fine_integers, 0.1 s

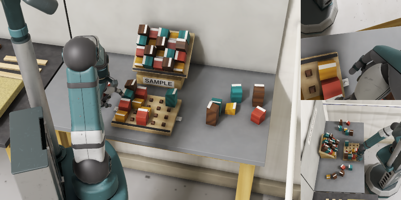R 199 421 100, 63 21 -75, -77 3 -64, 36, tips 15 11 124, 15 82 125, 6 44 74. Base. Camera 52 -913 1270, 16 73 -66, 97 -25 -4
19891,42126,9954,-17766,17051,-4431,3609,1514,1146,12402,1494,8152,12549,636,4358,7434,0,0,0

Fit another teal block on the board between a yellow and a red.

17822,44961,9851,-14095,19430,-2780,3618,1488,1150,12402,1496,8173,12550,638,4376,7381,-2,1,0
